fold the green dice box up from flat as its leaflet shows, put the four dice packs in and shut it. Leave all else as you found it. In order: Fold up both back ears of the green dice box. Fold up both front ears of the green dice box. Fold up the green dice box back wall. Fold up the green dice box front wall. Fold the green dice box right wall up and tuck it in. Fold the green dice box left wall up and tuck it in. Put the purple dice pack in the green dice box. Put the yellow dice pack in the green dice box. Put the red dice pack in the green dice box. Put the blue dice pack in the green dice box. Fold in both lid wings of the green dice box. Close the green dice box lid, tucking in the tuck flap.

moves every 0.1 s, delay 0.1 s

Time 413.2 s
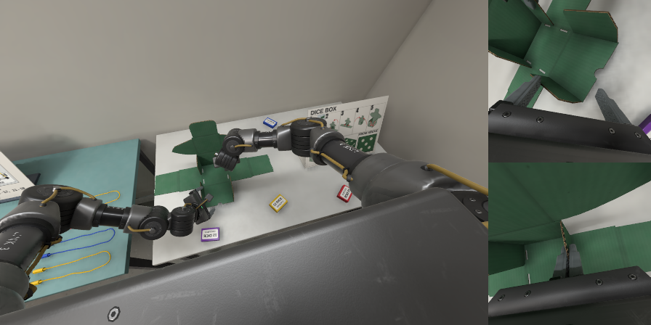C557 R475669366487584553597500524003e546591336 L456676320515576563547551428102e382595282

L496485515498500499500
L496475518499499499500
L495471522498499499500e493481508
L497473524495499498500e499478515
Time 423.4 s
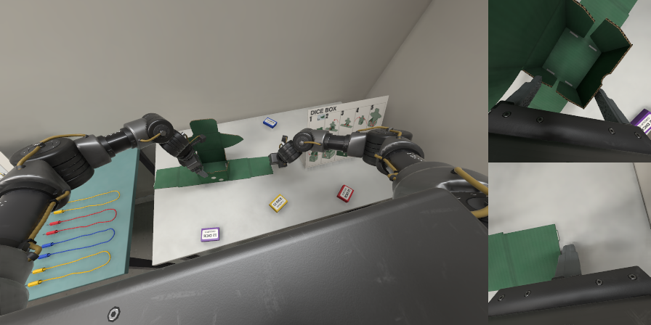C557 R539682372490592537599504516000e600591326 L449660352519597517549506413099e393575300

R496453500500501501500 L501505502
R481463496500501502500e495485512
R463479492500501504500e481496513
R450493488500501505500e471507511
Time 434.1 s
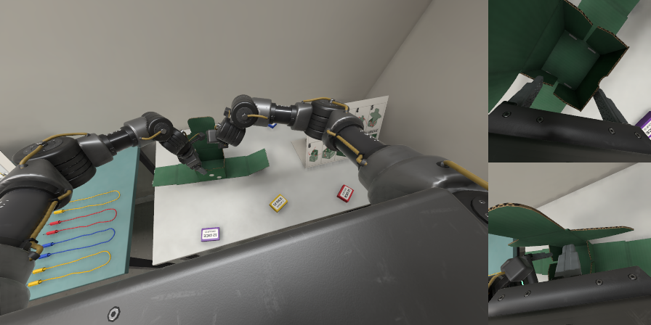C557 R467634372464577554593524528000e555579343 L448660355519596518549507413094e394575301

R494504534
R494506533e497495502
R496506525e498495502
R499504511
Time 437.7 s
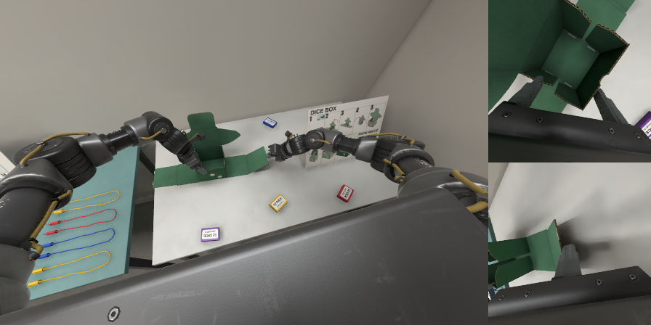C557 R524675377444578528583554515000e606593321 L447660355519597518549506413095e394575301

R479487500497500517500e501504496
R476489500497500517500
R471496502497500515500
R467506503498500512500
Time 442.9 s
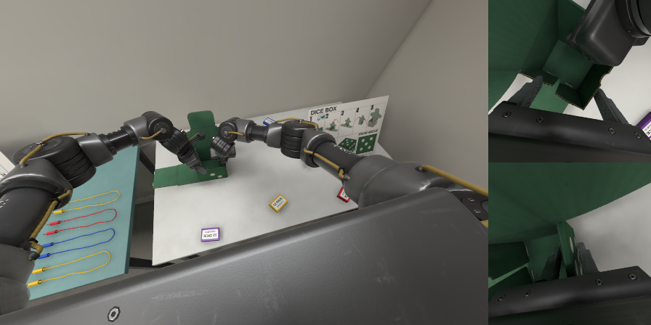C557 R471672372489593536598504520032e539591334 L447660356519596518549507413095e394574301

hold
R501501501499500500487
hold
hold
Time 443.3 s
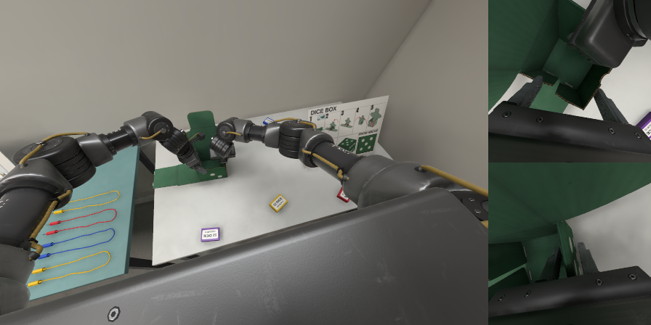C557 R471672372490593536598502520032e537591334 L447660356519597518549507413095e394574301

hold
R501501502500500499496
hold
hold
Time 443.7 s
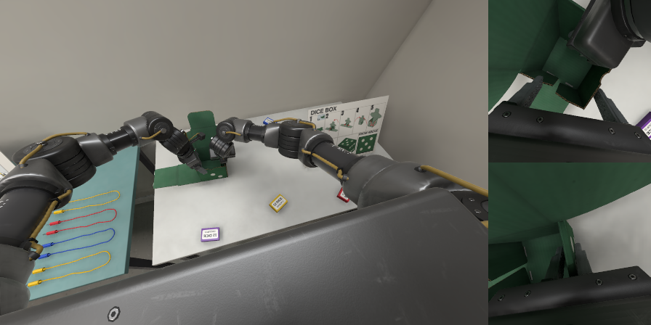C557 R471672372491593536598502520020e536591334 L447660356519596518549507413095e394574301

hold
hold
R500500501500500500496
R500500501500500500509
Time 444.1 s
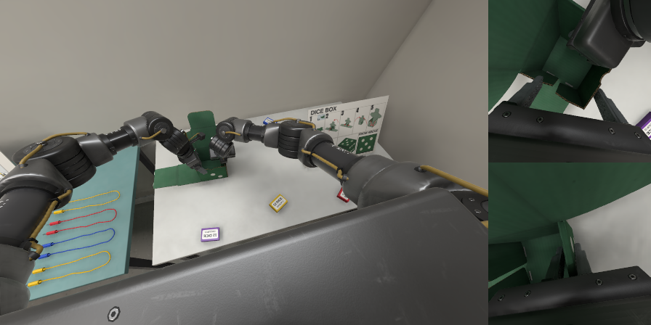C557 R471673372491593536598502520019e536591334 L447660356519596518549507413095e394574301

hold
hold
R502502502500500499493
R504503503500500498490
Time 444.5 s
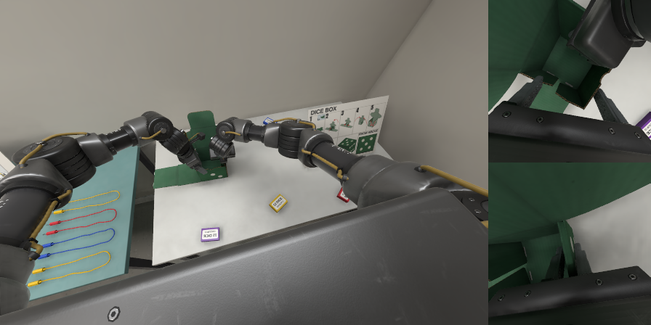C557 R471672372491593536598502520019e536591334 L447660356519596518549507413095e394574301

R504503503500500498490
R502502502500499499493
R501502502500500500493
R501502502500500500494
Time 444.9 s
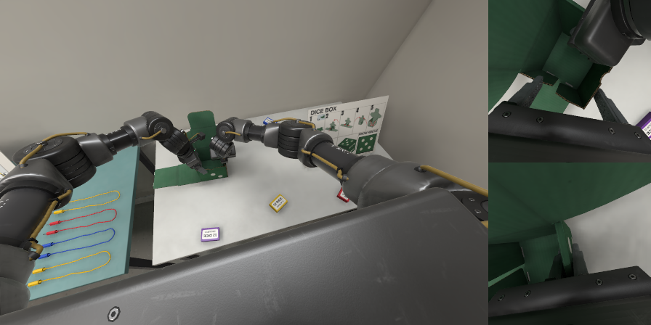C557 R472673373492593536598500520011e536591334 L448660356519596518549507413095e394575301

R500501502500500500495
R500501502500500499504
R500502501
R500504501500500500500
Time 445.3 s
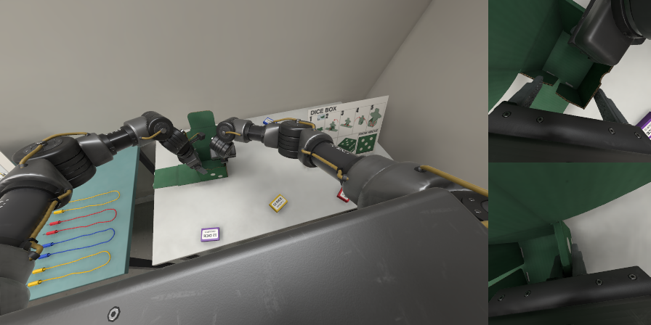C557 R472673373492593537598500520009e536591334 L447660356519596518549507413095e394574301

R500505501
R500505501
hold
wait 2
R500504501500500500486
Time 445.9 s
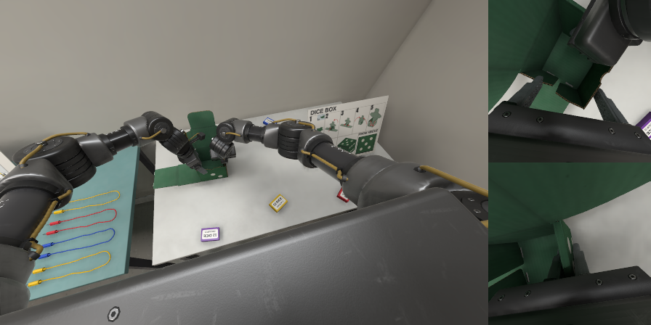C557 R472674373492593536598501520015e536591334 L447660356519596518549507413095e394575301

hold
hold
hold
R499504501
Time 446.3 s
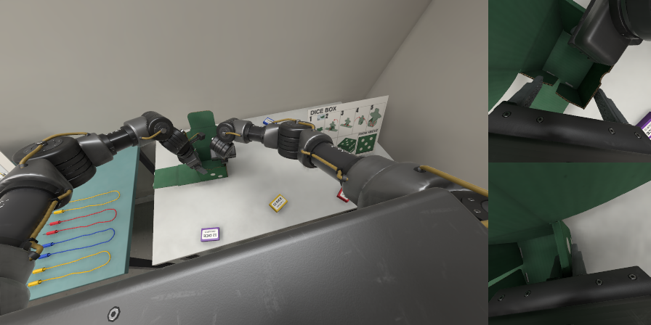C557 R472674373492593536598500520009e536591334 L447660356519596518549507413095e394575301

hold
R499505501
hold
R499509501
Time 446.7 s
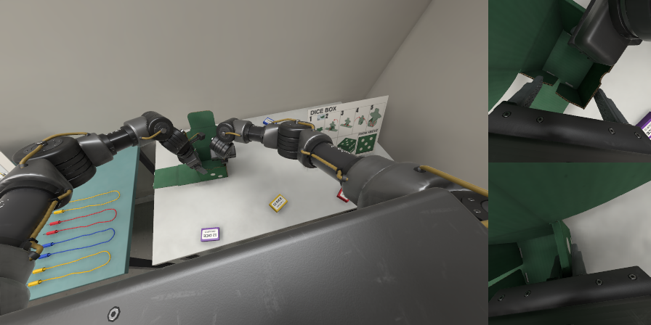C557 R472674373493593537598500520009e536591334 L447660356519596518549507413095e394575301

R499515501
R499518501500500500510
R499519501500500500503
R499520501
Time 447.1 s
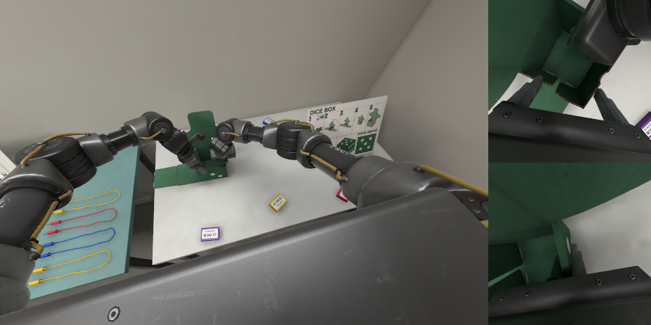C556 R471674374493593537598500520009e534591334 L447660356519596518549507413096e394575302

hold
R500516502502500500500
hold
R501512503502500499511
R501504503
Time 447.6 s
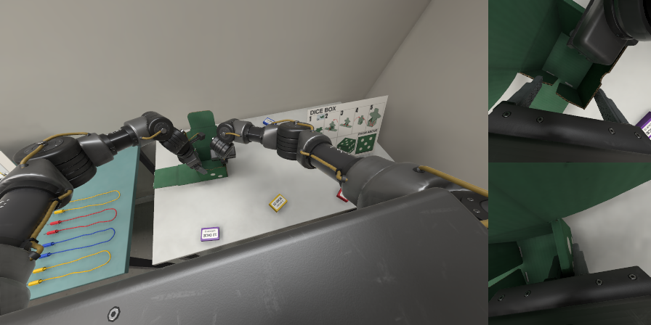C557 R471675373491593535598501521013e535592334 L447660356519596518549507413096e394575302

R501500503
hold
hold
hold
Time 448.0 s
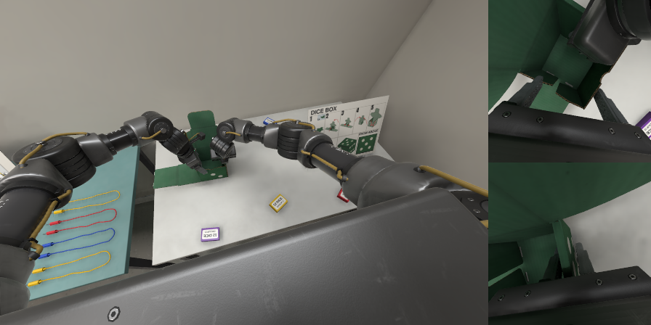C557 R472674373492593535598501521024e536591334 L448660356519596518549507413095e394574301

R500503502501500500500
hold
hold
R500504500496500499500
R501505499491500498500
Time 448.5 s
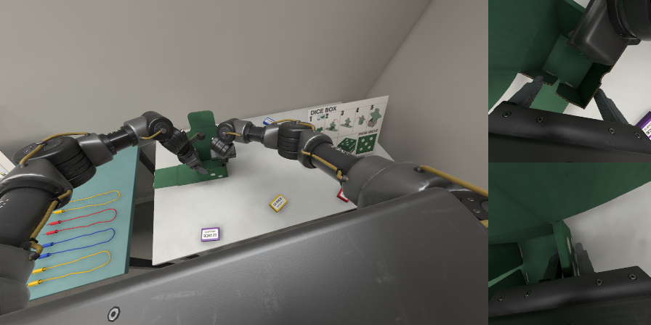C557 R472674373492593536598500520024e536591334 L447660356519596518549507413095e394575301

R500504499488500498500
R500503499489500498500
R499501499493500498500
hold
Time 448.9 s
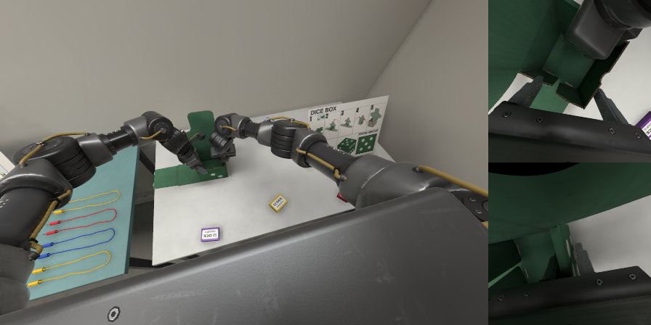C557 R472675372495597523598501520024e530589333 L447660355519597518549507413095e394574301

R500501500
R501501501500500500476
hold
hold
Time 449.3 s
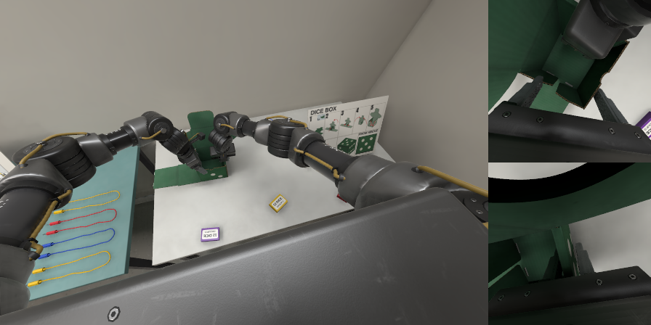C557 R472675371496598521598500520025e528588333 L447660355519597518549507413095e394574301

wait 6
R499502501
hold
hold
R499506501500500500505
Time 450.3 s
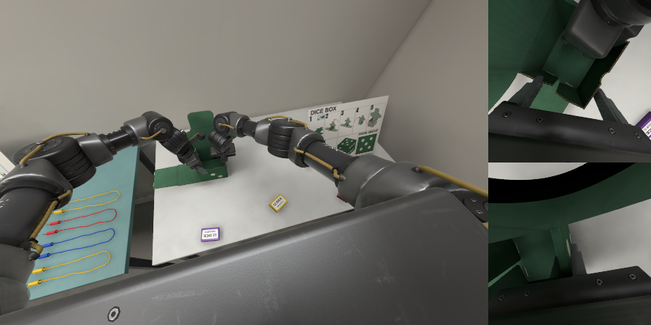C557 R472675371496598521598500520009e528588333 L447660356519597518549507413095e394575301

R499511501
R500516500
R500519500499500501505
R500519500
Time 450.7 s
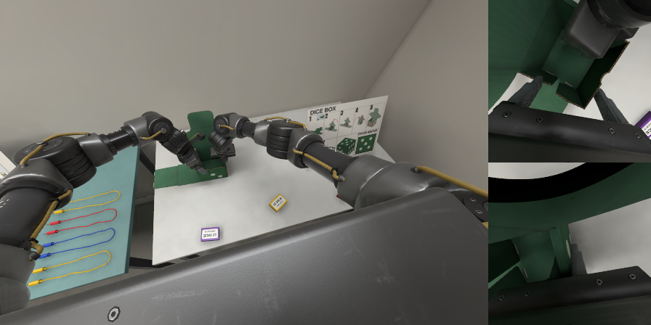C557 R472676372496598521598500520010e527589333 L447660356519597518549507413096e394575302

R499518500
R499517501501500500505
R499517501501500500510
hold
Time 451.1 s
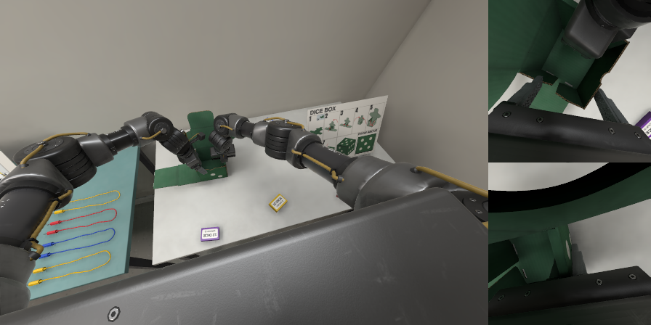C557 R472677372496598520598500520017e526589332 L447660356519597518549507413096e394575302

hold
R500516502502500500500
hold
R500516502502500500496
hold
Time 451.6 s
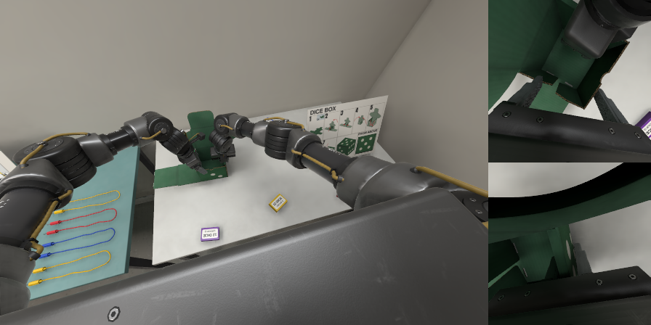C557 R472677372495598518598501520020e526589332 L447660356519596518549507413096e394575302

hold
R501516502503500499496
hold
R500514502
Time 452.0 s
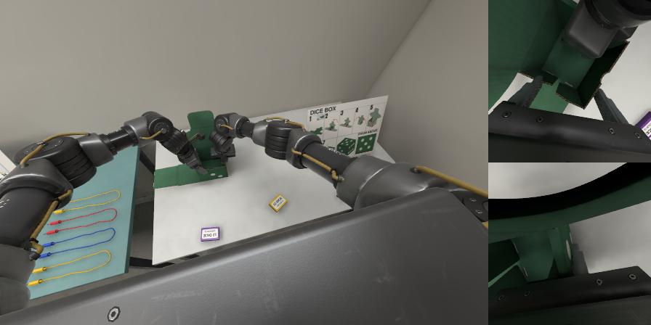C557 R472677372495598518598501520012e526589332 L447660356519596518549507413095e394575302

R500508502e505504500
R500501502e507500503
R500500502
hold
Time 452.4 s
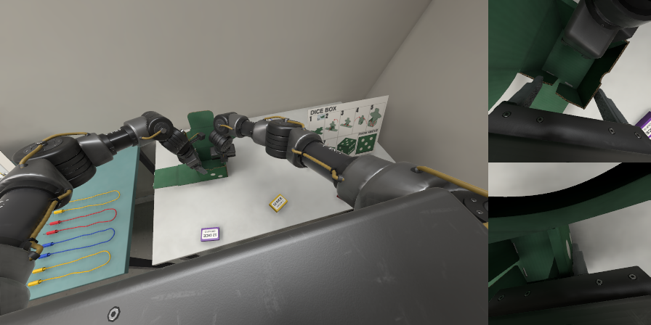C557 R472677371496598519598500520012e527588332 L447660355519597518549507413095e394574301

hold
hold
R499501501501500500512
R499495501502500500500 L499507497
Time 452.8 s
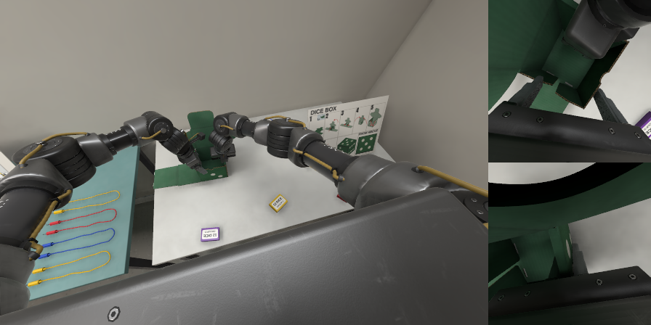C557 R472676371496598520598500520012e527588333 L447660355519597518549506413094e394574301

R499479503508500502500 L499494492
R500463505514500504500 L498480487497499499500
R501454502516500508500 L492475489501494497500
R503453499514501512500 L483481490503490496500
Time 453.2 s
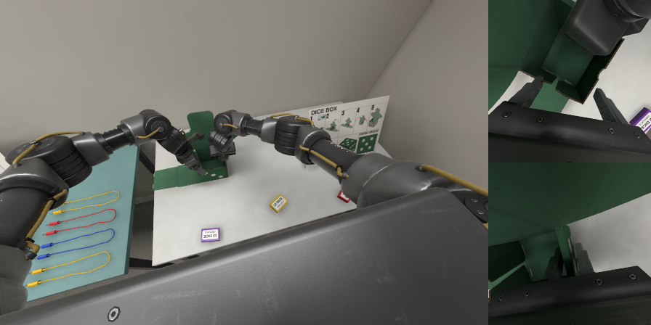C557 R472668371493595530598501520024e536587334 L447656352519597516550504413094e392573299

R504467498508501513500e540498508 L474489491504486495500e465499477
R503483499502500513500 L469491493506484495460e462499473
R504495501497500515500 L466494495506483494460e463503469
R505500503495500517500 L466496496505483494460
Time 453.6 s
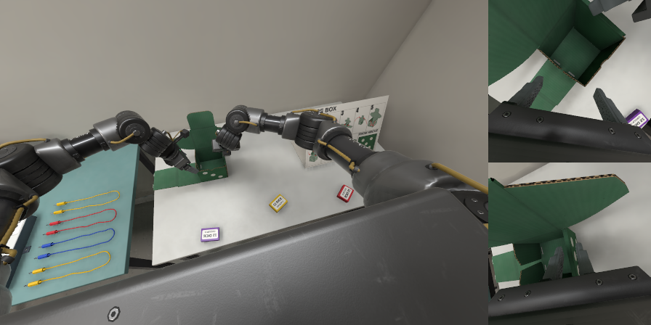C557 R473654371477588542597515520024e552587339 L437649349521594527565507425090e378572292

R506504503495499518500 L465501498504483495460
R506506502496499516500 L465506499503482496460
R504512501497499510500 L464511501502482496460
R501517501499500505500 L462514503501482496467
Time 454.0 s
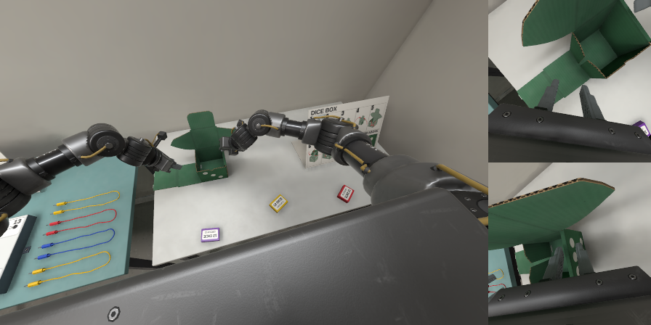C557 R476655372457583536590539519024e568592335 L423650348520591537583505444033e366574279

R499514500 L461516504501482496500
L461516504501481496500
L462515504500481496500e491505485
L462515505500482496500e492504486
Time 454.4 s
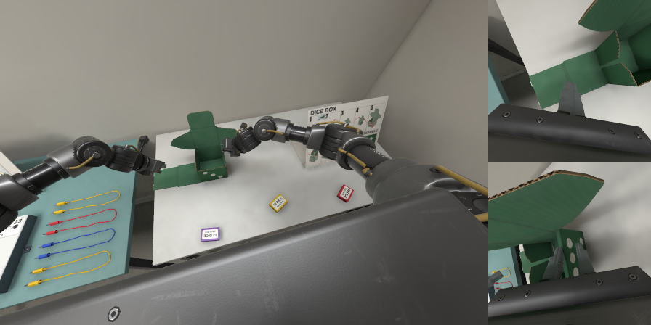C557 R476658373453580536588544518025e571595334 L407656350514589543595500468000e361578272

L462517505500482497500e495506488
R500509500 L463521502500481497500e498509490
L465528501498482498500
L468537498496483499500
